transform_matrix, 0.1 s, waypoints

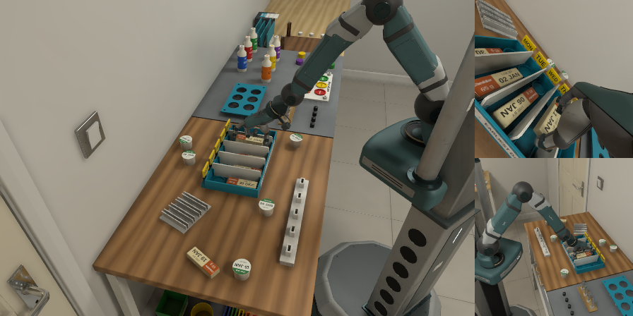R 461 357 58, 10 -4 -99, 68 74 4, 57, tips 16 7 124, 21 42 64, 3 117 124. Base. Camera -370 969 866, 63 -41 -65, -55 -83 -1
matrix: -0.731 0.675 0.096 0.461 0.676 0.736 -0.036 0.357 -0.095 0.039 -0.995 0.058; gripper: 0.057; thumb: 0.016 0.007 0.124; index: 0.021 0.042 0.064; middle: 0.003 0.117 0.124
base: 0.000 0.000 0.000

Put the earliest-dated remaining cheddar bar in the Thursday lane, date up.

matrix: -0.730 0.676 0.100 0.462 0.676 0.736 -0.035 0.357 -0.097 0.042 -0.994 0.039; gripper: 0.043; thumb: 0.015 0.018 0.124; index: 0.020 0.042 0.064; middle: 0.004 0.107 0.126
